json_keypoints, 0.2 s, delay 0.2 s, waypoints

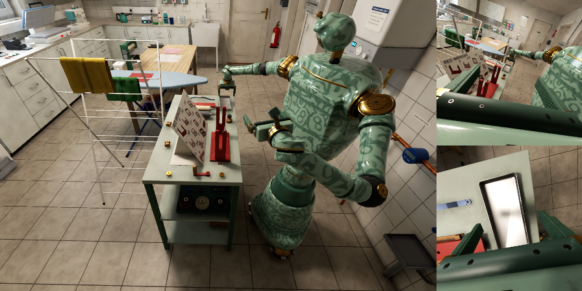R 143 -788 81, -9 -19 -98, -92 38 1, 110. L 438 103 456, -21 -98 -7, -97 20 9, 110. Base. Camera 832 614 834, -31 -70 -64, -92 39 2
{"right": {"points": [153.7, -764.4, 198.4, 202.9, -812.7, 80.6, 82.8, -762.9, 81.8]}, "left": {"points": [463.1, 219.9, 464.5, 374.6, 116.0, 462.2, 501.3, 89.7, 450.0]}, "base": [0.0, 0.0, 0.000]}

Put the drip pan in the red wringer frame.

{"right": {"points": [158.8, -766.1, 185.8, 208.2, -814.3, 68.0, 88.1, -764.7, 69.1]}, "left": {"points": [463.5, 219.7, 464.4, 375.1, 115.8, 462.1, 501.8, 89.5, 449.9]}, "base": [0.1, -0.1, 0.001]}
